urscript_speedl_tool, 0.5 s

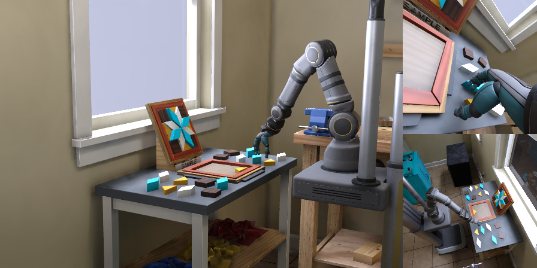R 252 467 2210, 0 100 0, -47 0 88, 54, tips 13 6 104, 18 73 106, 3 73 105. Base. Camera 527, 0 17 99, 100 -1 0

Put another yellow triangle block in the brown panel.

speedl(in_tool([-0.120, 0.059, 0.023, 0.00, 0.00, 0.50]), a=5)
rq_move(84)
set_thumb([0.000, 0.000, 0.000])
set_index([0.000, 0.000, 0.000])
set_middle([0.000, 0.000, 0.000])
set_base([0.000, 0.000, 0.000])
